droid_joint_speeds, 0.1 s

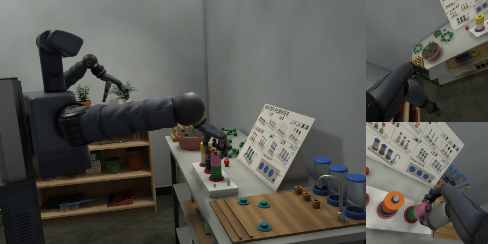R joints 102 47 -104 110 59 -90 102, 559 -245 129, 0 -2 -100, 79 -61 1, 31, tips 15 20 124, 24 66 125, 6 67 125, -11 43 56, -22 42 51. L joints 89 89 -50 120 96 -90 23, 403 379 313, 0 0 -100, -98 18 0, 96, tips 15 12 123, 21 -106 124, 4 -106 125, -13 -107 122, -28 -104 102. Torso joints 598. Base. Camera -161 -1179 502, 51 83 -20, 84 -53 -5

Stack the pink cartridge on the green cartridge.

[-0.01, 0.02, -0.01, 0.02, -0.03, 0.05, -0.07, 0.82, 0.000, -0.070, 0.010, 0.010, 0.030, 0.000, 0.000, 0.040, 0.020, 0.000, 0.000, 0.000, 0.000, 0.000, 0.000, 0.00, 0.00, 0.00, 0.00, 0.00, 0.00, 0.00, 0.00, 0.000, 0.000, 0.000, 0.000, 0.000, 0.000, 0.000, 0.000, 0.000, 0.000, 0.000, 0.000, 0.000, 0.000, 0.000, 0.000, 0.000, 0.000, 0.00]
